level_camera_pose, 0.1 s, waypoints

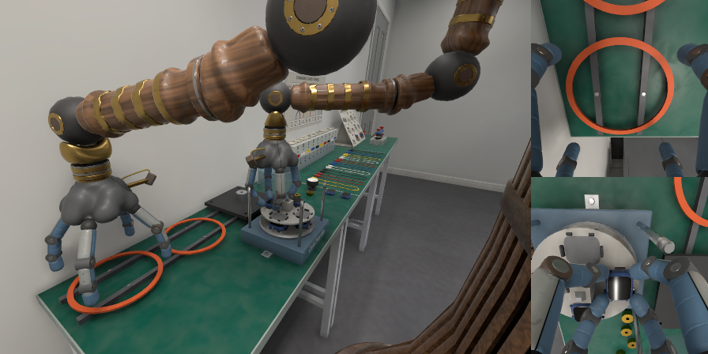R 25 301 632, 0 100 0, -22 0 97, 45, tips 0 -32 178, 32 -1 178, 2 32 178, -32 -2 178. L -319 336 420, 0 100 0, 98 0 21, 190, tips 0 104 179, 105 0 179, 0 -105 179, -104 0 179. Camera 1205, 0 34 94, 100 -1 0
R506575408500600500478500597045t500500500i500500500m500500500r500500500 L420584355500600500598500521190t500500500i500500500m500500500r500500500

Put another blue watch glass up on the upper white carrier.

R506575408500600500478500597048t500498500i502500500m500502500r498500500 L420584355500600500598500520190
